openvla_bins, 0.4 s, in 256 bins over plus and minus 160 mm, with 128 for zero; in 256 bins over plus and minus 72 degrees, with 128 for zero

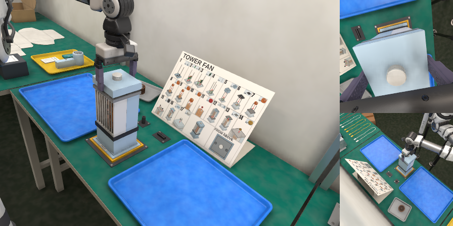R -162 -96 735, -13 82 56, -71 32 -63, 102. Base. Camera 607, 13 -82 -56

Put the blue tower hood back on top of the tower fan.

128 131 130 128 128 128 213 128 128 128
